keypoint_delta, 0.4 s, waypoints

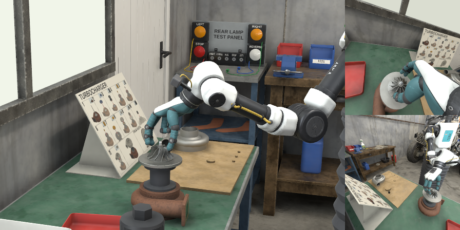R -25 459 1488, -19 95 -23, -74 1 67, 57, tips 15 11 125, 24 83 126, 7 83 126, -10 42 63, -22 40 57. Base. Camera 655, 0 25 97, 100 -2 0

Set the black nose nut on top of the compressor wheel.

R514462524513500502501499487t500500500i500501500m500500500r500499503l500500501 B500500500
